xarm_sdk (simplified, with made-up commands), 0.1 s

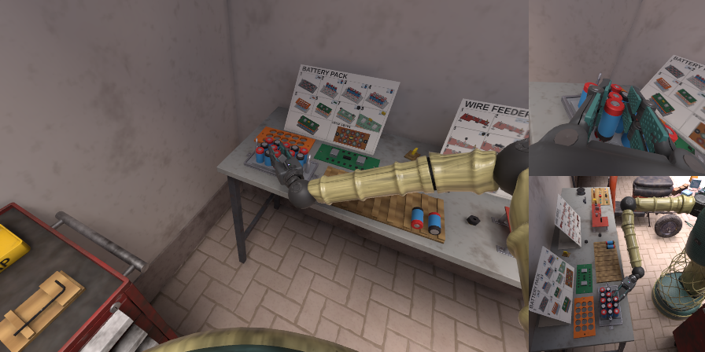R 849 125 104, 87 49 -6, 49 -86 12, 31. Base. Camera 131 17 665, 71 16 -69, 21 -98 0
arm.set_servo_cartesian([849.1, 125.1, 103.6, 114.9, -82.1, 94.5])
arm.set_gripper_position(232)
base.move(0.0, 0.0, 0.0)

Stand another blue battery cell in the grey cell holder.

arm.set_servo_cartesian([847.8, 126.6, 101.3, 115.5, -82.6, 93.9])
arm.set_gripper_position(152)
